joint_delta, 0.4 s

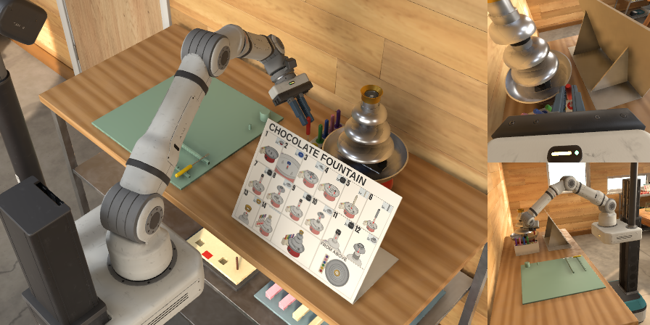R joints -17 54 72 -46 89 -45, 661 12 191, -17 -80 -58, -98 22 -1, 11. Torso joints 532. Base. Camera -453 -906 1384, 50 53 -68, 71 -71 -3

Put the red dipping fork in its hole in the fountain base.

R500507499500495504489
